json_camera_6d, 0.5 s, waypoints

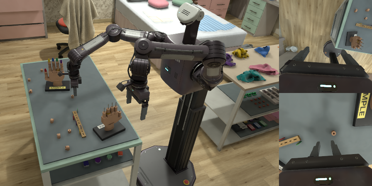R -432 -5 1732, -10 80 59, -20 -59 78, 36. L -17 68 1116, -10 80 59, -51 -55 66, 110. Base. Camera 1978, 10 -80 -59
{"right": {"position": [-0.432, -0.005, 1.732], "rotation": [-0.975, 0.042, -0.217, -0.199, -0.594, 0.780], "gripper": 0.036}, "left": {"position": [-0.017, 0.068, 1.116], "rotation": [-0.854, 0.235, -0.465, -0.511, -0.547, 0.663], "gripper": 0.110}, "base": [0.000, 0.000, 0.000]}

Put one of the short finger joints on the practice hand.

{"right": {"position": [-0.465, -0.002, 1.774], "rotation": [-0.985, 0.003, -0.173, -0.141, -0.596, 0.791], "gripper": 0.036}, "left": {"position": [-0.017, 0.068, 1.116], "rotation": [-0.854, 0.235, -0.464, -0.511, -0.549, 0.662], "gripper": 0.110}, "base": [0.000, 0.000, 0.000]}
